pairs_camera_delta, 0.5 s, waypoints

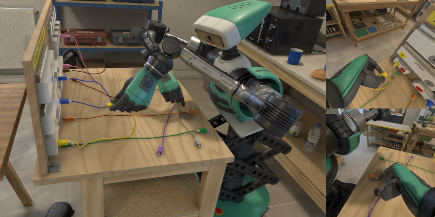R 71 -31 1129, 40 73 56, 24 51 -83, 18, tips 15 24 124, 15 70 125, 6 43 74, -10 40 66, -21 39 59. L -136 -13 793, -69 41 59, 14 -73 67, 0, tips 15 -37 124, 16 -60 125, 6 -45 63, -10 -43 56, -22 -42 51. Base. Camera 569, 9 -86 -50

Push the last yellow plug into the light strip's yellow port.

R: position x=+35 y=+9 z=-15 rotation rx=+3.4 ry=+3.9 rz=-12.2 grip=+1 thumb thumb_x=+0 thumb_y=+0 thumb_z=+0 index index_x=-1 index_y=+0 index_z=+0 middle middle_x=+0 middle_y=+0 middle_z=+0 ring ring_x=+0 ring_y=+0 ring_z=+0 little little_x=+0 little_y=+1 little_z=-1 | L: position x=-95 y=+35 z=-28 rotation rx=+2.9 ry=-16.8 rz=-9.9 grip=-1 thumb thumb_x=+2 thumb_y=-15 thumb_z=-5 index index_x=+3 index_y=+16 index_z=-6 middle middle_x=+0 middle_y=+0 middle_z=+0 ring ring_x=+0 ring_y=+0 ring_z=+0 little little_x=+0 little_y=+0 little_z=+0 | base forward=+0 left=+0 turn_left=+0.0
